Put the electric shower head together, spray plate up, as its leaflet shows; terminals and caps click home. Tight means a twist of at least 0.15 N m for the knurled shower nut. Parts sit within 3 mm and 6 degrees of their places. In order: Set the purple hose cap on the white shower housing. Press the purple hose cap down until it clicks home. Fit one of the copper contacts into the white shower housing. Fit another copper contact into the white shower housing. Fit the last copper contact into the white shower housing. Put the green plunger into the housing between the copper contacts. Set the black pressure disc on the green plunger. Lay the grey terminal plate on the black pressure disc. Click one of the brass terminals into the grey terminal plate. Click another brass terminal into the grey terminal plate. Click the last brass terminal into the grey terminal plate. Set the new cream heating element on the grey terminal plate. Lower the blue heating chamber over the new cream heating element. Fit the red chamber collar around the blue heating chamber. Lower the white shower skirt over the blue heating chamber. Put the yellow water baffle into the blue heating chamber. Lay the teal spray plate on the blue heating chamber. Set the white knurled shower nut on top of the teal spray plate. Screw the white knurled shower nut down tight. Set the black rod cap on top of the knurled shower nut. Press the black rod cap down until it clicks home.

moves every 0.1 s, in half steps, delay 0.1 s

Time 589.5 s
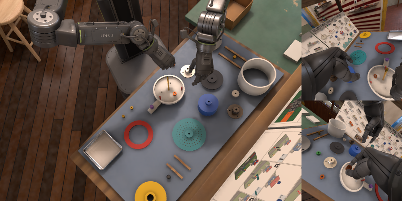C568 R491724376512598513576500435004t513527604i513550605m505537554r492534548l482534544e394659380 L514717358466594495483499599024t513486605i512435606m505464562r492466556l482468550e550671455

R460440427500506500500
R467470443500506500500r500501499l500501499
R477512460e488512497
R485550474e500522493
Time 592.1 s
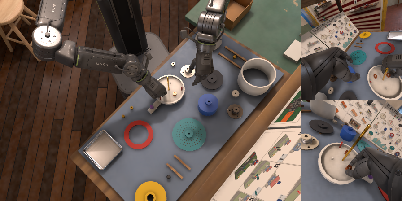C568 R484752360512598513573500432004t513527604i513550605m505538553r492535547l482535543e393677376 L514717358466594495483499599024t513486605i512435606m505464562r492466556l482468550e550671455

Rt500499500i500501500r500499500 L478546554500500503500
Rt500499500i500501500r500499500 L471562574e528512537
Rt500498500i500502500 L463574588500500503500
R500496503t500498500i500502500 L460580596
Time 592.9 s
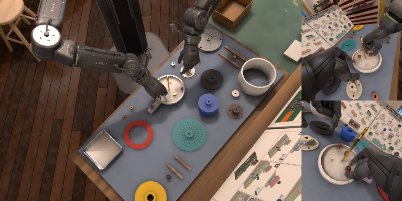C568 R484749360512598513573500432018t513518604i513560605m505536555r492534549l482534544e392674377 L503740384464593494483500599024t513486605i512435606m505464562r492466556l482468550e559681470

R482396509t500497500m500500505r500500502 L469560571
R479388508m500501504r500501503l500500501 L477544552
R479388508l500500501e466442518 L487524530
R479398508l500500501e472446519
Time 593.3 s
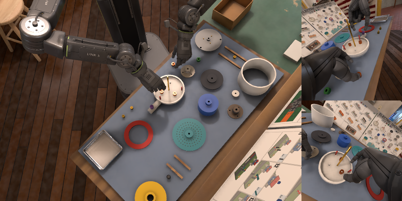C568 R481734361512598512573499432025t513513604i513565605m505536561r492534552l481534547e387666378 L498750395463593494483500599024t513486605i512435606m505464562r492466556l482468550e560688474

R484418509r500500501l501499502 L496502505
R488440507r500499501l501499502
R494464505
Rl500500501
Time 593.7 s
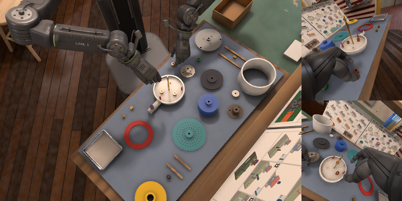C568 R478719362512598512573500432025t513513604i513565605m505537562r492534555l482533549e382658381 L497751396463593494484500599024t513486605i512435606m505464562r492466556l482468550e561689474

hold
hold
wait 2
L498512501t500495500i500507500e499502496
L500526500e495514494
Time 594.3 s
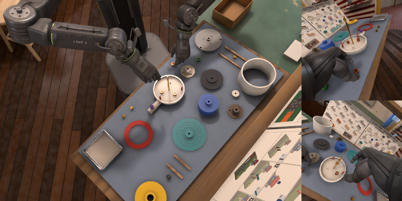C568 R478717362512598513573500432025t513513604i513565605m505537562r492534555l482533550e382658381 L497751396463593494484500599024t513486605i512435606m505464562r492466556l482468550e561689474

L500536500t500495500i500507500e495520494
L498536501t500495500i501508500e496520495
L500526503499498498500t500496500i501507500
Lt500495500i501508500
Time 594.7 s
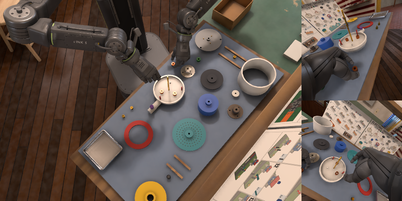C568 R478717362512598513573500432025t513513604i513565605m505537562r492534555l482533550e382658381 L497756396463593494484500599014t513480605i513444606m505464562r492466556l482468550e560692473

Lt500495500i501507500
Li501508499
L498500501t499494500i500507499
Lt500495499i500506498
